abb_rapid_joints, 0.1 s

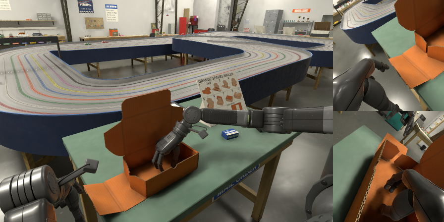R joints 63 24 -67 75 85 -59 -39, 530 -28 18, 2 4 -100, 21 98 4, 35, tips 15 21 124, 24 72 126, 6 72 125, -10 40 66, -22 39 60. L joints 27 41 -7 101 57 -79 8, 503 304 76, -5 -24 -97, -98 21 0, 96, tips 15 12 123, 24 -104 125, 6 -106 125, -9 -40 66, -21 -39 59. Torso joints 277. Base. Camera 64 376 534, 69 -59 -42, -65 -76 1
T_ROB_R: MoveAbsJ [62.9,24.4,-66.8,75.4,84.6,-59.4,-39.3], vmax, fine, tool0;
T_ROB_R: g_MoveTo 35.4;
T_ROB_R: Set_thumb [15.0,21.4,124.1];
T_ROB_R: Set_index [23.9,71.6,125.7];
T_ROB_R: Set_middle [6.0,72.0,125.1];
T_ROB_R: Set_ring [-10.1,40.3,66.2];
T_ROB_R: Set_little [-21.6,39.2,59.5];
T_ROB_L: MoveAbsJ [26.9,41.2,-6.9,100.8,56.7,-79.2,7.9], vmax, fine, tool0;
T_ROB_L: g_MoveTo 96.0;
T_ROB_L: Set_thumb [15.4,12.0,123.0];
T_ROB_L: Set_index [23.8,-104.2,124.8];
T_ROB_L: Set_middle [5.9,-106.2,125.0];
T_ROB_L: Set_ring [-9.5,-40.3,66.5];
T_ROB_L: Set_little [-21.5,-39.2,59.5];
Set_torso [277.3];
Set_base [0.0,0.0,0.0];

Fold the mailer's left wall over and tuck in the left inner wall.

T_ROB_R: MoveAbsJ [61.5,24.4,-66.7,74.5,85.1,-58.2,-41.1], vmax, fine, tool0;
T_ROB_R: g_MoveTo 20.4;
T_ROB_R: Set_thumb [13.1,27.0,123.7];
T_ROB_R: Set_index [23.8,71.2,125.7];
T_ROB_R: Set_middle [6.8,72.1,125.8];
T_ROB_R: Set_ring [-10.1,40.4,66.8];
T_ROB_R: Set_little [-21.5,38.9,59.7];
T_ROB_L: MoveAbsJ [25.9,40.5,-7.3,99.8,55.9,-77.6,7.1], vmax, fine, tool0;
T_ROB_L: Set_thumb [15.4,5.0,124.0];
T_ROB_L: Set_index [23.8,-102.2,124.8];
T_ROB_L: Set_middle [5.9,-103.2,125.0];
T_ROB_L: Set_ring [-9.5,-40.3,66.3];
T_ROB_L: Set_little [-21.4,-39.2,59.4];
Set_base [0.0,0.1,0.0];
